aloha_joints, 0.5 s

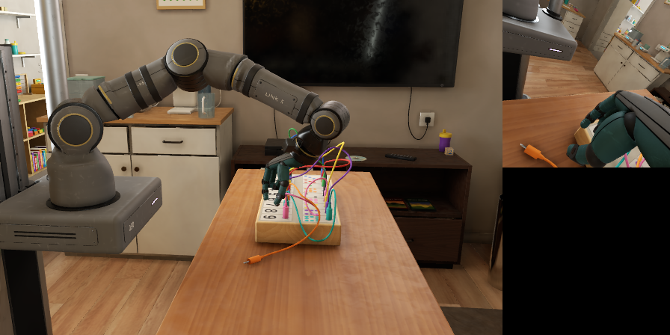R joints -23 58 -40 68 46 105 -140, 458 49 139, -22 -17 -96, -61 80 0, 16, tips 12 19 104, 13 59 105, 5 37 62. Torso joints 577. Base. Camera 513 -904 465, -10 96 -26, 99 10 0
[-0.401, 1.007, -0.693, 1.185, 0.808, 1.829, -2.443, 0.20, 0.012, 0.019, 0.104, 0.013, 0.059, 0.105, 0.005, 0.037, 0.062, 0.577, 0.000, 0.000, 0.000]

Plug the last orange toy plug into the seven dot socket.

[-0.404, 1.155, -0.663, 1.249, 0.795, 1.688, -2.589, 0.20, 0.012, 0.019, 0.104, 0.013, 0.059, 0.105, 0.005, 0.037, 0.062, 0.576, 0.000, 0.000, 0.000]
